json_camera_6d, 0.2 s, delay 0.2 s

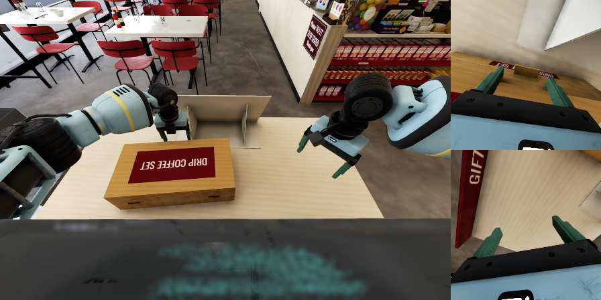R 267 30 474, 0 62 78, -63 -61 48, 104. L -203 -48 696, -1 60 80, 100 -6 6, 88. Base. Head 0 52. Camera 625, 0 -62 -78
{"right": {"position": [0.267, 0.030, 0.474], "rotation": [-0.775, 0.495, -0.394, -0.632, -0.606, 0.482], "gripper": 0.104}, "left": {"position": [-0.203, -0.048, 0.696], "rotation": [-0.084, -0.799, 0.596, 0.996, -0.059, 0.060], "gripper": 0.088}, "base": [0.000, 0.000, 0.000], "head": [-0.002, 0.899]}

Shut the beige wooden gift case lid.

{"right": {"position": [0.267, 0.030, 0.474], "rotation": [-0.775, 0.495, -0.394, -0.632, -0.606, 0.482], "gripper": 0.104}, "left": {"position": [-0.206, -0.075, 0.649], "rotation": [-0.085, -0.794, 0.602, 0.996, -0.060, 0.062], "gripper": 0.091}, "base": [0.000, 0.000, 0.000], "head": [-0.004, 0.899]}
